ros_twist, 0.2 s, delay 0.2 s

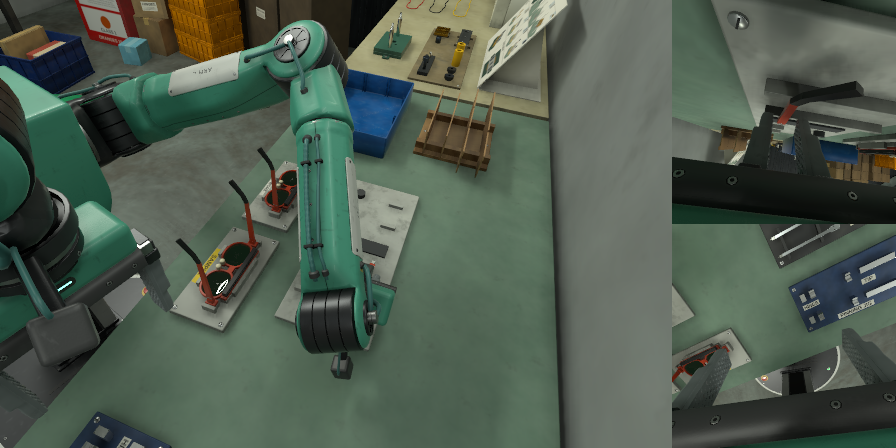R 524 -29 1019, 0 0 -100, 0 -100 0, 110. L 606 309 814, -21 76 -61, -96 -27 -1, 22. Base. Camera 768 -49 1343, -38 58 -72, 81 58 5

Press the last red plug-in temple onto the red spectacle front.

right_twist: {linear: {x: 0.000, y: 0.000, z: 0.000}, angular: {x: 0.00, y: 0.00, z: 0.00}}
right_gripper: {position: 0.110}
left_twist: {linear: {x: 0.000, y: 0.000, z: 0.000}, angular: {x: 0.00, y: 0.00, z: 0.00}}
left_gripper: {position: 0.022}
cmd_vel: {linear: {x: 0.000, y: 0.000}, angular: {z: 0.00}}
